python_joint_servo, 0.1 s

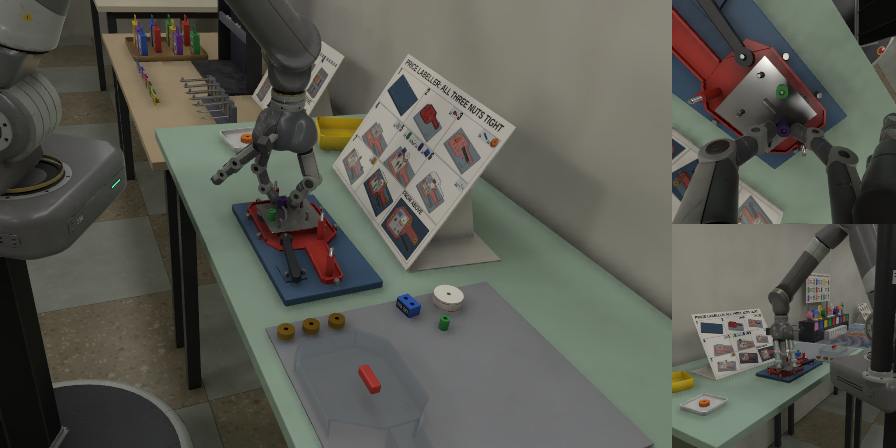R joints -7 17 24 123 -23 49 -139, 437 206 920, 0 0 -100, -96 28 0, 17, tips 0 -21 176, 30 125 157, 0 18 178, -30 125 157. Torso joints 719. Base. Camera 607 -769 1450, -6 86 -51, 99 12 9
arm.servo_j([-0.125, 0.292, 0.415, 2.154, -0.396, 0.848, -2.428])
arm.gripper.move(0.017)
arm.move_thumb(0.000, -0.021, 0.176)
arm.move_index(0.030, 0.125, 0.157)
arm.move_middle(0.000, 0.018, 0.178)
arm.move_ring(-0.030, 0.125, 0.157)
torso.move(0.719)
base.move(0.000, 0.000, 0.000)

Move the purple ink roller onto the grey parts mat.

arm.gripper.move(0.001)
arm.move_thumb(0.000, -0.020, 0.176)
arm.move_index(0.030, 0.124, 0.158)
arm.move_middle(0.000, 0.016, 0.177)
